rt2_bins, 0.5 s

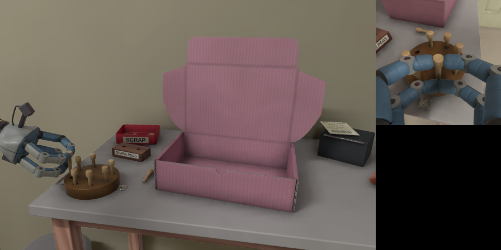R 677 25 843, 20 -87 -45, -98 -22 0, 8, tips 19 -12 130, 18 12 130, -18 6 130, -18 -6 130. Camera 140 -336 1130, 93 17 -31, 18 -98 1

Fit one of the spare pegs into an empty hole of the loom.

0 129 129 118 125 129 128 255 128 128 128 128 128 128 128 128 128 128 128 128
